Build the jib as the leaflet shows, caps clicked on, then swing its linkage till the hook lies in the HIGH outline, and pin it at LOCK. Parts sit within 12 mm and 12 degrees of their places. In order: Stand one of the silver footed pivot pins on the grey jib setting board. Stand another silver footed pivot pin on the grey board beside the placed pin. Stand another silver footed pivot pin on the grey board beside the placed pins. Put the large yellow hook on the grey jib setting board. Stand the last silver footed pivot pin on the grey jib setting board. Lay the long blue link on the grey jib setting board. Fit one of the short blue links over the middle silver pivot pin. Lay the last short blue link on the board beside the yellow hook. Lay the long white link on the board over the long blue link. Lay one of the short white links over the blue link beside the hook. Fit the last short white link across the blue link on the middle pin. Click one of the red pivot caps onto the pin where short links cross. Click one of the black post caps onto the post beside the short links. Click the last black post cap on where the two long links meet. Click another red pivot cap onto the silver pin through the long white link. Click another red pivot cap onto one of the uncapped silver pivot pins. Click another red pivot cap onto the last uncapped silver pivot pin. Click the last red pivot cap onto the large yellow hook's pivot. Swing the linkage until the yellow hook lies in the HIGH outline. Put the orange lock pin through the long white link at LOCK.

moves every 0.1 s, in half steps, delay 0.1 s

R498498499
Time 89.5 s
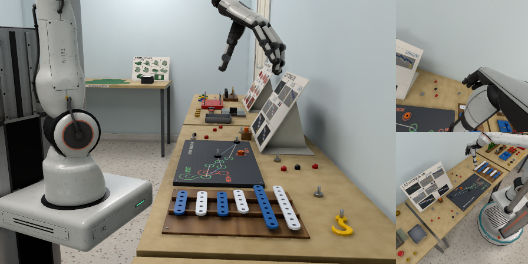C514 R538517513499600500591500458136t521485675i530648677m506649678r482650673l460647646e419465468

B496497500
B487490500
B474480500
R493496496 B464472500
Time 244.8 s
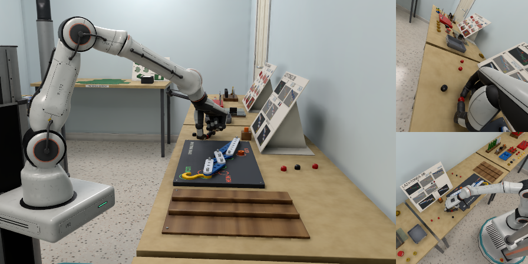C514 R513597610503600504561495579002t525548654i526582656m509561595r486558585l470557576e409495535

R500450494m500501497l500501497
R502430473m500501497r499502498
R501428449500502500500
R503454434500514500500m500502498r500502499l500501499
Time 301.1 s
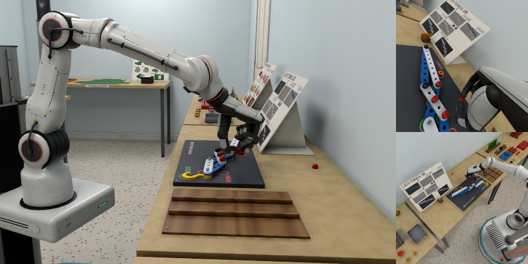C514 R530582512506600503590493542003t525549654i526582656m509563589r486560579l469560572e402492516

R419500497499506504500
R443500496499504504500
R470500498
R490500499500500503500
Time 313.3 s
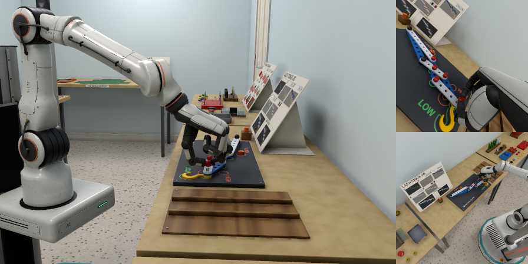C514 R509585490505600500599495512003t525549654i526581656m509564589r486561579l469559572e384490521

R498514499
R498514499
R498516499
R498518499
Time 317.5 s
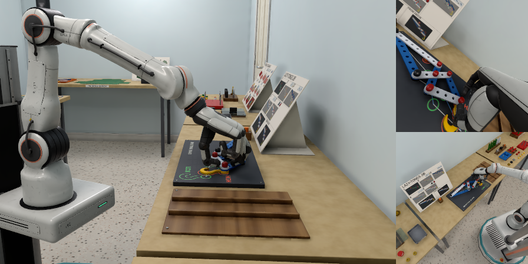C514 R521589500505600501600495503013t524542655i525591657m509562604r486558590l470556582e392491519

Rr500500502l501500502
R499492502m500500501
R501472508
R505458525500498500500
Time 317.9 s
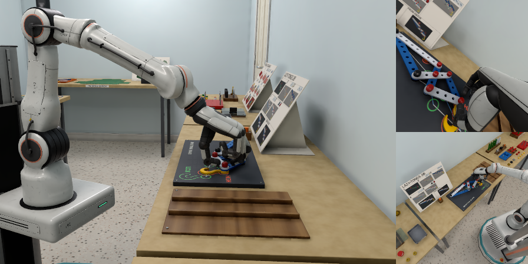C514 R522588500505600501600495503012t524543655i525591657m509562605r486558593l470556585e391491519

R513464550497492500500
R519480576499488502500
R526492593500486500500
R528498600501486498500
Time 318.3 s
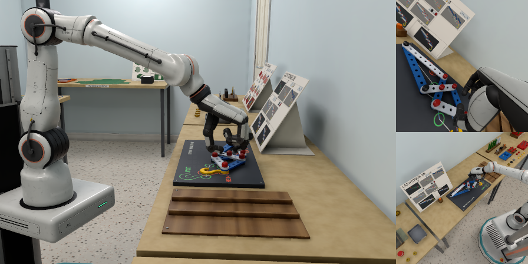C514 R525582513505600500599495510012t524543655i525591657m509562605r486558593l470556585e391490520

R528498603501486498500
R527498604503484500500
R527498604503484500500
R528498603501486498500
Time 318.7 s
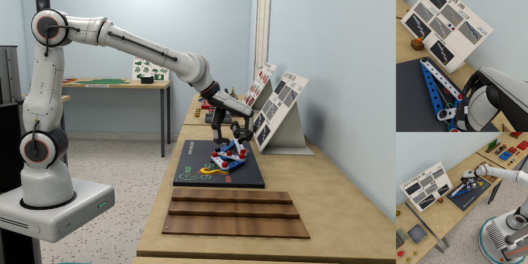C514 R532582535504600500598496521012t524543655i525591657m509562605r486558593l470556585e397491521

R529498605503486497500
R529498605504484498500
R527498601504484498500
R529498605501484498500
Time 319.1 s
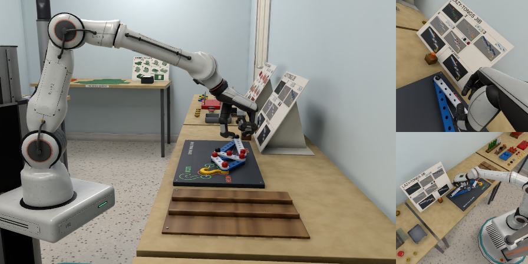C514 R539582558504600501595496532012t524543655i525591657m509562605r486558593l470556585e406493525

R529498605501486498500
R530498604504486498500
R528496603504484498500
R528496603504484498500
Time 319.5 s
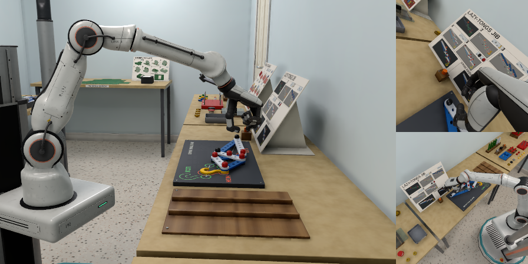C514 R546582581504600501591496542012t524543655i525591657m509562605r486558593l470556585e416497531

R528498600503486497500
R525498592503488497500
R518498568503490497500
R512496544504492498500
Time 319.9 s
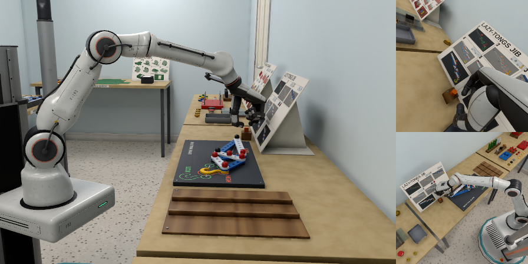C514 R552582602504600501586496551012t524543655i525591657m509562605r486558593l470556585e427504539

R504498520
R502496504
hold
hold
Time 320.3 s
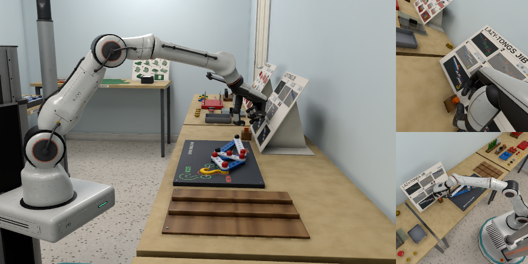C514 R553582606504600503584495553012t524543655i525591657m509562605r486558593l470556585e430507542

hold
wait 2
R497496497
hold
hold
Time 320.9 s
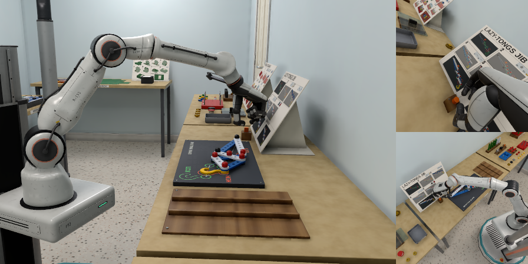C514 R553581606504600503585495553012t524543655i525591657m509562605r486558593l470556585e430507542

hold
R498510506
R500522513
R500526513
R499520507
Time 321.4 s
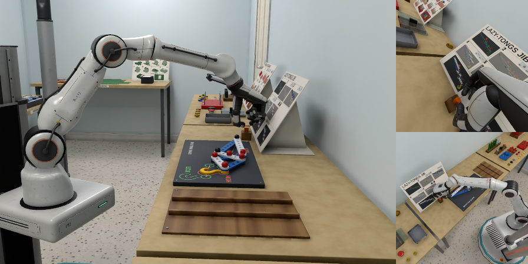C514 R553584607504600503585495553012t524543655i525591657m509562605r486558593l470556585e431507542

R496518502
R497516500
R498508499
hold
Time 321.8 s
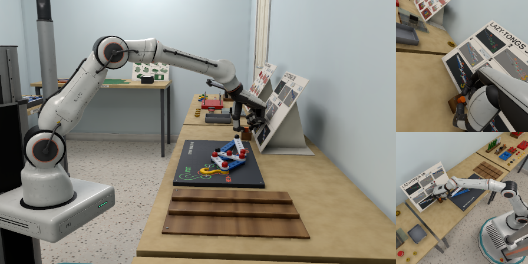C514 R553589608504600503585495553012t524543655i525591657m509562605r486558593l470556585e431508543

Rt500502500i500497500
R498500499t500504500i500495500
Ri501495500
Rt500503501i501495500
Rt500502501i501495500
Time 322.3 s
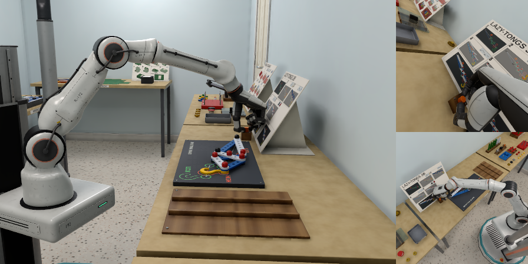C514 R553589608504600503585495553007t524546654i525587657m509562605r486558593l470556585e431508543

Rt500503500i500495500
Rt500499499i500499499
Rt500502498i500497498m500500498r500500499l500500499
Rt501506497i501494496m500499495r500500496l500500496
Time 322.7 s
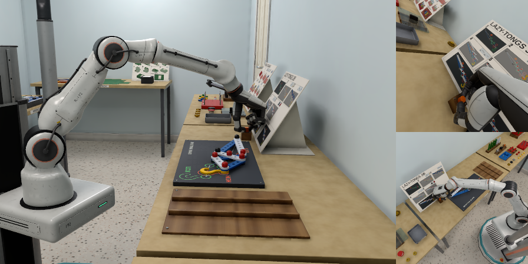C514 R553589608504600503585495553004t524547655i526583657m509562605r486558593l470556585e431508543

Rt501508497i501492496l501500496
Rm500500495r500500496l501501496
Rt501508498i502492497m500500495r499500496l501501496
Rt501505499i501495499r499500496
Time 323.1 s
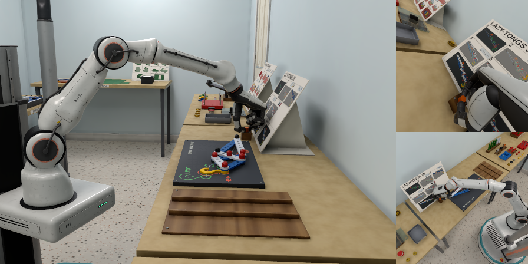C514 R553589608504600503585495553002t525548653i526582656m509561601r486557590l470556581e432508543

Rt500503500i500497500m500500496r500501496l500501497
Ri500497499m500500496r500501496l500501497
R497496500t500504499i500496498m500500496r500501496l500501497
R498480499m500501496r500501496l500501497
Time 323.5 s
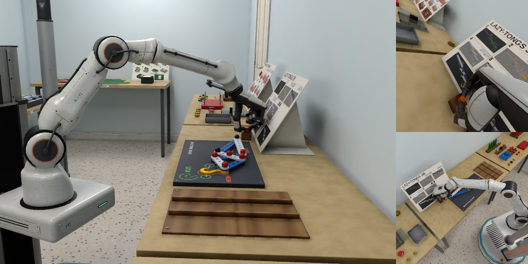C514 R553589608504600503585495553003t525547654i526582657m509561595r486558585l470557577e431508543

R498458499m500501497l500501497
R498442496m500502498r499502498
R495442488500502500500i501497498r499502499
R488462458500508500500
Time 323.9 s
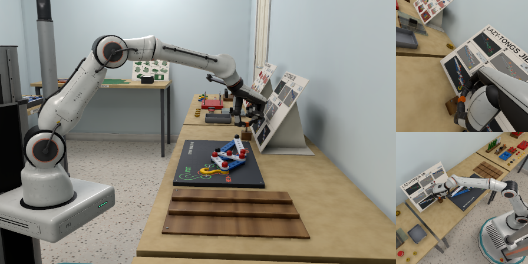C514 R553582608504600503585494553004t524547654i526582657m509563590r486559580l469559573e430507543

R482484425500514500500i501496498
R480498407500518500500
R478498400500520500500i501495498
R478498400499518502500t501506498i501494498m500501499
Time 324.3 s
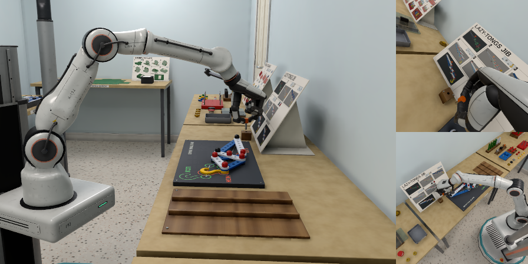C514 R550577594505600503589494545004t524548654i526582656m509563590r486560580l469559572e423502537

R478498400499518502500t501507497i501493497r500501499
R478498400497520500500
R479498401497518500500t501508497i501492496
R477498397497518503500
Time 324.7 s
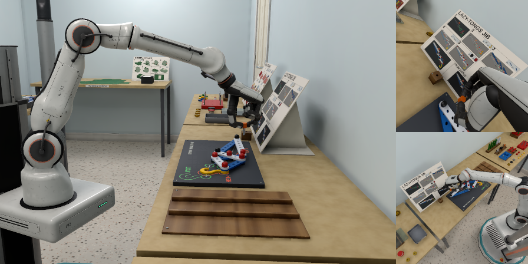C514 R546577573506600503595494532004t524548654i526582657m509564589r486561580l469559572e413496530

R479500401497518503500t501509497i501491496
R478498402497518500500
R480500412497518500500
R485506437499512502500
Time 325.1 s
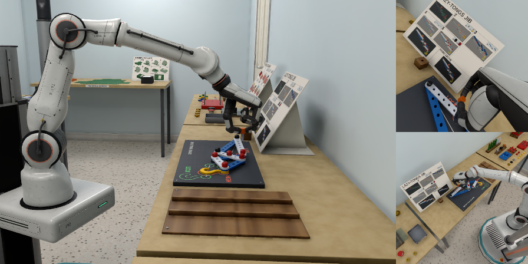C514 R541577552506600502598494519004t524548654i526582657m509564589r486561579l469559572e405493525

R491512464499506502500
R496510483
R497502495497502500500t501506497i501494497
Rt501504498i501496498
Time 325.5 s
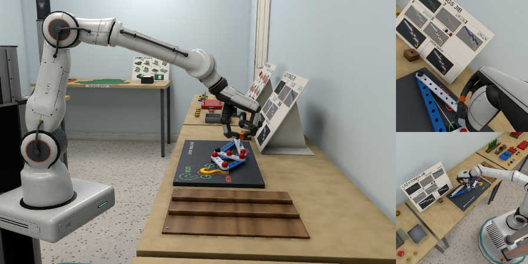C514 R539579542505600502599494513004t524548654i526582657m509564589r486561579l469559572e403492523

hold
R500498500t501504499m500499501
R502506507r500500501l500500501
R502512513
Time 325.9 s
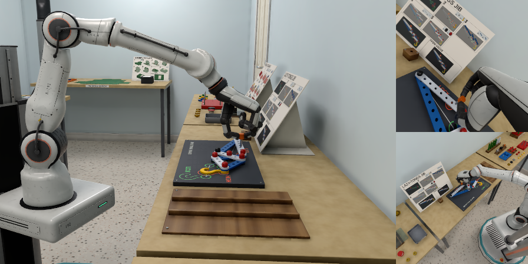C514 R539579542505600501599495512004t525547654i526582657m509564589r486561579l469559572e403493523

R501516511
R499514504
R498514499
R497514497
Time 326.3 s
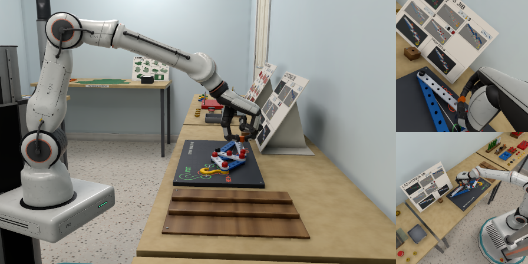C514 R540582544505600501599495512004t525547655i526582657m509563590r486561581l468559573e405493524

R498516499
R498518499
R498520499
R498518499t500504499i500497499
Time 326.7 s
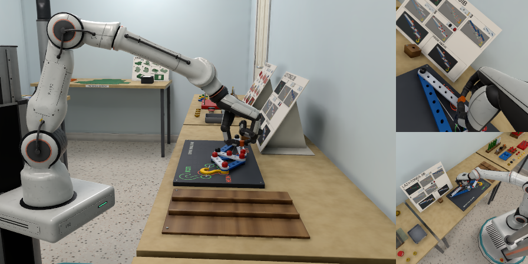C514 R540587544505600501599495512004t525547655i526582657m509563590r486561581l468559573e406493524

R498510499t500501500i500499500
Rt500499500i500501500
Rt500499500
Rt500498500i500502500
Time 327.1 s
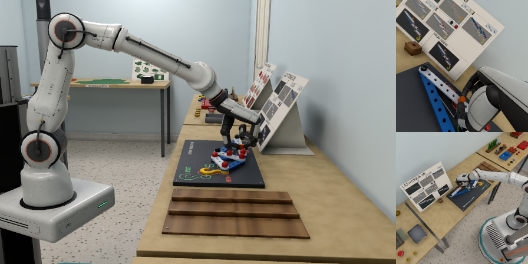C514 R540589544505600501599495512005t524547655i526582657m509563590r486561581l468559573e406493524

Rt500497500i500503500
Rt500494501i499507500m500499502r500499502l500499502
Rt500494501m500499508r500497505
Rt500495500m500498510r500496506l502496505
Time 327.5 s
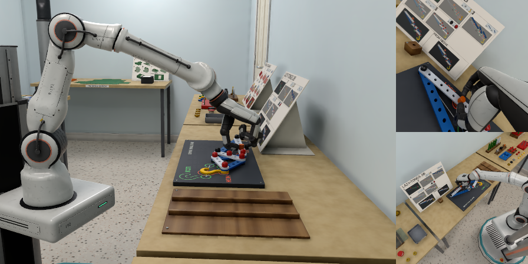C514 R540589544505600501599495512008t524545654i526585657m509563590r486561581l468559573e407493524

Rt500497500m499499510r500496506l501499504
Rt500502500m499500507r500499507l502497505
Rt500503500m500501505r500501505l501498504
Rr500501505l501498504
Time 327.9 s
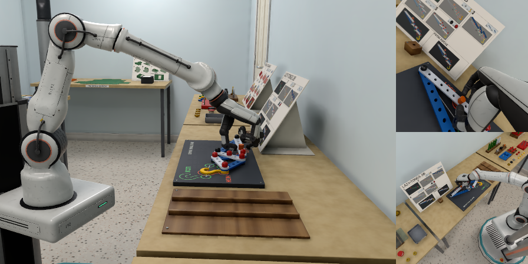C514 R540590544505600501599495512015t524539655i525590657m509561602r486556589l469556579e407493524

hold
Rt500501500l500501502
R497494497
R497478497l500501501
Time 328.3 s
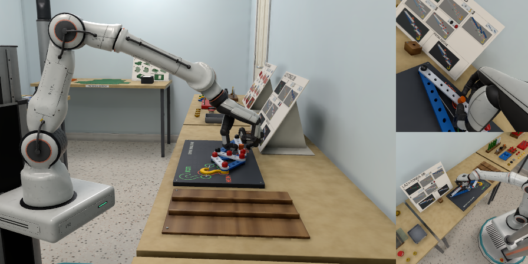C514 R540590544505600501599495512013t524542655i525591657m509562605r486557594l470554583e407493524

R496458499l500501501
R489436501
R479426500t500497500i500503499
R463424500t499492500i499508499
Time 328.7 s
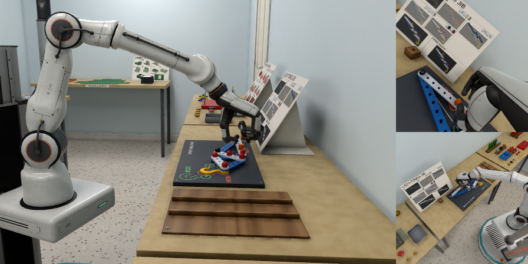C514 R539582544506600501599494512012t524543655i525591657m509562605r486557594l469555584e403493524

R452422501t498487505i498513505
R443426502t495485513i497516515
R442432501t498485520i498513519
R452446501i499507512
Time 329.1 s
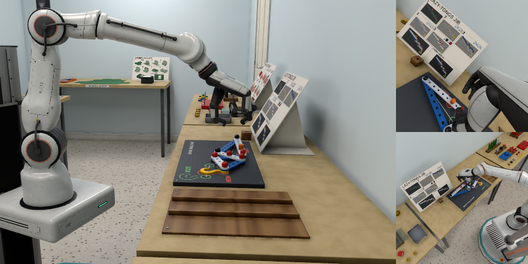C514 R530565545506600501599494512032t522530660i522604663m509562605r486557594l469556584e391490522

R465462501t501493508i500502505
R482482500t501500501
R493494499t500500499
Rt500502499
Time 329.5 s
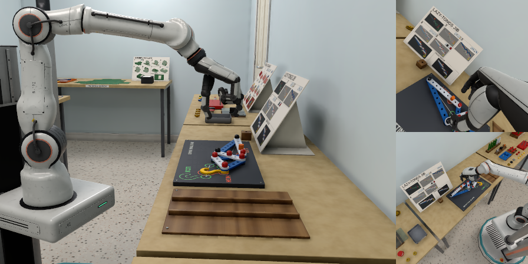C514 R522557545506600501599494512046t522519676i521612676m509562605r486557594l469556584e383490521

hold
hold
hold
hold
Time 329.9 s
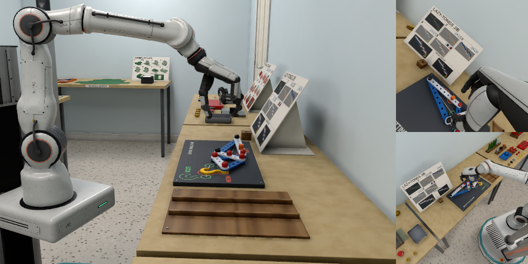C514 R522557545505600501599494512045t522521675i521612676m509562605r486557594l469556584e384490521

hold
hold
hold
hold
